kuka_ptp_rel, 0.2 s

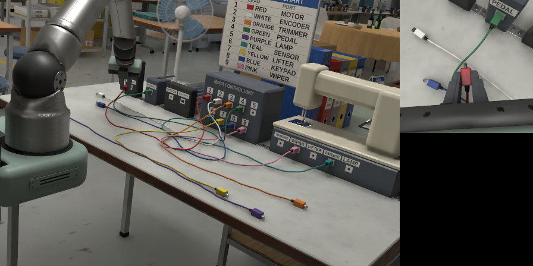R joints -21 46 12 88 -11 17 0, 640 355 892, 40 30 -87, 61 -79 0, 15. Torso joints 515. Base. Camera -615 -978 1364, 75 58 -32, 64 -76 14

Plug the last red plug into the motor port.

PTP_REL {A1 -2.73, A2 -0.07, A3 -6.00, A4 -1.13, A5 1.71, A6 0.54, A7 6.64}
GRIP(0.0)
